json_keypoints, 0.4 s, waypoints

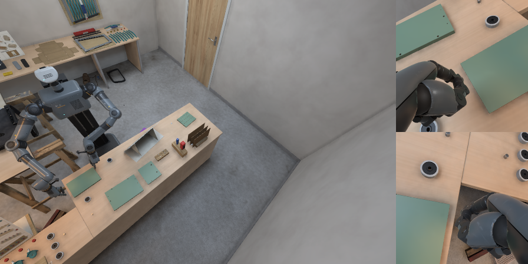R 593 -388 135, -48 23 -85, 80 -27 -53, 0, tips 35 77 95, 29 106 123, 6 40 65, -13 37 60. L 500 -101 125, -33 -25 -91, -93 -5 36, 0, tips 36 -77 95, 29 -106 123, 6 -40 65, -13 -38 59. Base. Camera 1471 118 1700, -35 43 -83, 63 76 13
{"right": {"points": [650.4, -416.2, 236.7, 584.7, -385.7, 140.5, 600.7, -391.1, 129.9], "thumb": [35.0, 77.0, 94.7], "index": [29.1, 106.5, 123.2], "middle": [5.6, 40.1, 65.0], "ring": [-13.0, 37.3, 59.5]}, "left": {"points": [539.8, -70.9, 233.8, 490.5, -101.9, 128.3, 509.2, -100.9, 121.2], "thumb": [35.5, -77.3, 94.9], "index": [29.1, -106.2, 123.3], "middle": [5.6, -40.5, 64.6], "ring": [-13.0, -37.7, 59.5]}, "base": [0.0, 0.0, 0.000]}

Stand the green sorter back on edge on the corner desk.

{"right": {"points": [651.0, -416.3, 236.9, 584.7, -385.2, 141.3, 600.7, -390.6, 130.6], "thumb": [34.9, 77.0, 94.7], "index": [29.2, 111.2, 120.8], "middle": [5.6, 40.1, 64.9], "ring": [-12.9, 37.3, 59.4]}, "left": {"points": [618.9, -64.2, 238.2, 556.8, -96.1, 140.1, 574.5, -95.2, 130.7], "thumb": [34.9, -77.4, 95.6], "index": [29.2, -110.3, 120.9], "middle": [5.6, -40.5, 64.5], "ring": [-12.8, -36.9, 59.8]}, "base": [-0.2, 0.0, 0.000]}
